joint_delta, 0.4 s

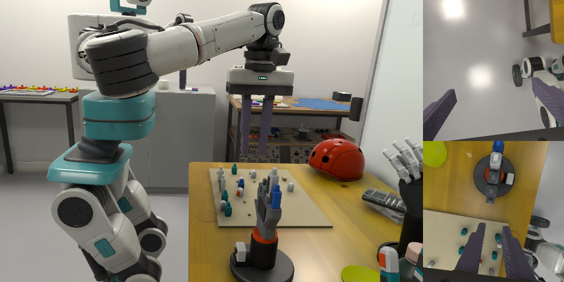R joints 82 71 -66 112 -87 106 -52, 400 -358 230, 1 -1 -100, -100 -4 0, 28. L joints 107 102 -74 139 -66 113 -138, 220 380 275, 0 0 -100, 0 -100 0, 128. Torso joints 330. Base. Camera 265 -973 432, 7 95 -29, 100 -5 5

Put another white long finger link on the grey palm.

R491369440593480451719500 L503496505497506505503500 T497 B500500500
